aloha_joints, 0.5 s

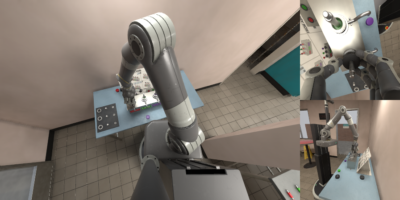R joints -36 35 7 118 -15 34 -136, 404 312 172, -3 0 -100, -99 10 3, 48, tips 0 -33 175, 30 24 176, 0 39 178, -30 24 176. Torso joints 883. Base. Head 0 63. Camera 3 156 944, 45 0 -89, -1 -100 0
[-0.621, 0.602, 0.121, 2.059, -0.254, 0.585, -2.380, 0.31, 0.000, -0.033, 0.175, 0.030, 0.024, 0.176, 0.000, 0.039, 0.178, -0.030, 0.024, 0.176, 0.883, 0.000, 0.000, 0.000, -0.008, 1.102]

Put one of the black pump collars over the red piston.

[-0.760, 0.593, -0.049, 2.079, -0.030, 0.547, -1.810, 0.22, 0.000, -0.019, 0.172, 0.030, 0.022, 0.176, 0.000, 0.018, 0.174, -0.030, 0.023, 0.176, 0.883, 0.000, 0.000, 0.000, -0.007, 1.102]
